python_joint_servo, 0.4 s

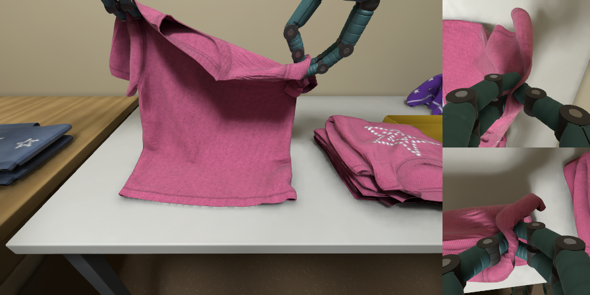R joints 131 53 -129 103 115 -39 161, 515 -139 196, 25 14 -96, -23 -95 -20, 0, tips 0 -12 143, 12 0 145, -12 0 146. L joints 123 58 -108 91 -67 60 49, 557 147 273, 26 -14 -95, 96 1 27, 0, tips 0 5 145, 12 -3 147, -12 -3 147. Torso joints 481. Base. Head 0 34. Camera 197 0 254, 83 0 -56, 0 -100 0
right.servo_j([2.280, 0.930, -2.253, 1.791, 2.013, -0.686, 2.816])
right.gripper.move(0.000)
right.move_thumb(0.000, -0.012, 0.143)
right.move_index(0.012, 0.000, 0.145)
right.move_middle(-0.012, 0.000, 0.146)
left.servo_j([2.142, 1.020, -1.881, 1.581, -1.169, 1.045, 0.864])
left.gripper.move(0.000)
left.move_thumb(0.000, 0.005, 0.145)
left.move_index(0.012, -0.003, 0.147)
left.move_middle(-0.012, -0.003, 0.147)
torso.move(0.481)
base.move(0.000, 0.000, 0.000)
head.move(0.001, 0.600)

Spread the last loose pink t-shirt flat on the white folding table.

right.servo_j([2.260, 0.916, -2.250, 1.765, 2.014, -0.683, 2.815])
right.move_thumb(0.000, 0.012, 0.130)
right.move_index(0.012, -0.019, 0.133)
right.move_middle(-0.012, -0.021, 0.133)
left.servo_j([2.123, 1.004, -1.880, 1.552, -1.172, 1.038, 0.851])
left.move_thumb(0.000, -0.025, 0.125)
left.move_index(0.012, 0.022, 0.132)
left.move_middle(-0.012, 0.022, 0.132)
